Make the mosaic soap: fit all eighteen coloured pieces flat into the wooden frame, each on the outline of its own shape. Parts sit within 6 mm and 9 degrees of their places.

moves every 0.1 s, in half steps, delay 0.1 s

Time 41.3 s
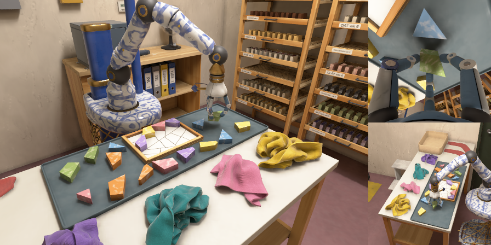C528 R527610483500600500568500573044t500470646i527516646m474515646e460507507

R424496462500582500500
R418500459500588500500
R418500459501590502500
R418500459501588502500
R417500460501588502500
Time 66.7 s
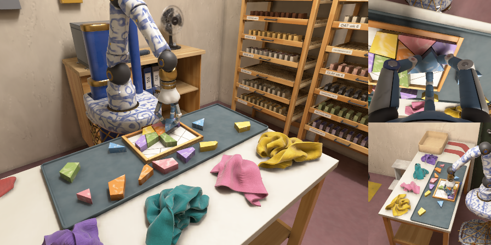C528 R482616476500600500595500530037t500474646i523513645m477513646e436496514

R498506501
R500504500
R500502500
hold
hold
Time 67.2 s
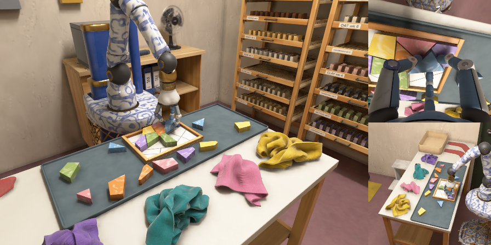C528 R482617476500600500595500530037t500473646i523513645m477513646e437497513

R500500500t500504499i496498499m505496498
R500502500t500501500i499499500m502499500
Rt500499500i501500500m499500500
Rt500499500i501501500m499501500
R500496500t500498500i502501500m498501500
R501490502500498500500t500498500i502501500m498501500
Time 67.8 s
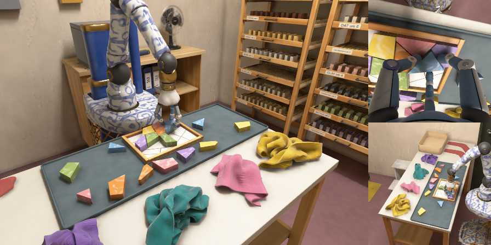C528 R482617476500600500595500530041t500471647i524514646m475514646e437497513

R510482502500492500500t500494500i505503500m495503500
R525478505500484500500t500492500i507504500m493504500
R550482513500468500500i506504500
R574490519500454500500i504503501
R592500522500442500500
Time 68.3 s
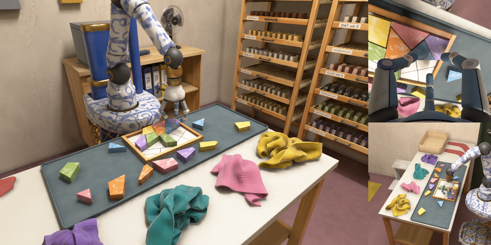C528 R495613479500600500583500556058t500463647i532518646m468518646e440497513

R599510524500436500500
R589516522500444500500e560524484
R569518518500456500500e551522489
R544512512500470497500
R522506505500484497500
